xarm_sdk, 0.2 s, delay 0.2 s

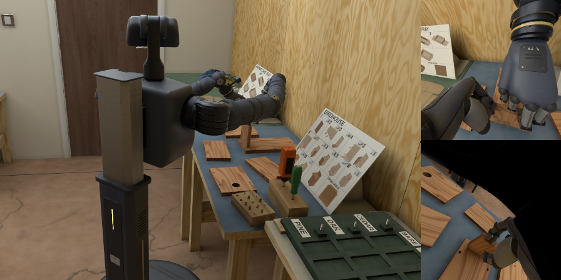R 601 -132 146, 0 2 -100, -71 71 2, 27, tips 15 24 124, 23 66 124, 6 66 124, -10 40 66, -21 39 60. L 641 -67 145, -17 -43 -89, -97 24 8, 0, tips 21 -44 80, 18 -45 124, 6 -44 74, -10 -40 66, -22 -39 59. Base. Camera -890 -784 723, 79 47 -39, 53 -85 6
right.set_servo_cartesian([600.9, -132.4, 145.6, 179.1, 0.6, -135.1])
right.set_gripper_position(237)
right.move_thumb(14.7, 24.3, 124.3)
right.move_index(23.2, 65.6, 123.7)
right.move_middle(6.2, 66.5, 124.0)
right.move_ring(-9.9, 40.5, 66.0)
right.move_little(-21.0, 38.6, 59.9)
left.set_servo_cartesian([640.8, -66.9, 144.6, 175.0, -27.0, -101.4])
left.set_gripper_position(0)
left.move_thumb(21.2, -44.0, 80.4)
left.move_index(17.6, -45.3, 123.6)
left.move_middle(5.7, -44.0, 74.0)
left.move_ring(-10.0, -39.9, 65.9)
left.move_little(-21.9, -38.6, 59.3)
base.move(0.0, 0.0, 0.0)

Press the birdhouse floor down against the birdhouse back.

right.set_servo_cartesian([603.8, -135.7, 119.4, 179.7, 0.1, -135.1])
right.set_gripper_position(292)
right.move_thumb(14.9, 23.8, 124.3)
right.move_index(24.5, 74.0, 126.6)
right.move_middle(6.5, 72.6, 126.0)
right.move_ring(-10.0, 40.5, 66.2)
right.move_little(-21.1, 39.2, 59.6)
left.set_servo_cartesian([641.3, -66.9, 115.1, 173.8, -26.5, -100.8])
left.move_thumb(21.2, -43.7, 79.8)
left.move_index(17.3, -48.8, 124.7)
left.move_middle(5.7, -44.0, 73.9)
left.move_ring(-10.1, -39.9, 65.8)
left.move_little(-21.8, -38.7, 59.2)
base.move(-0.1, 0.0, 0.0)
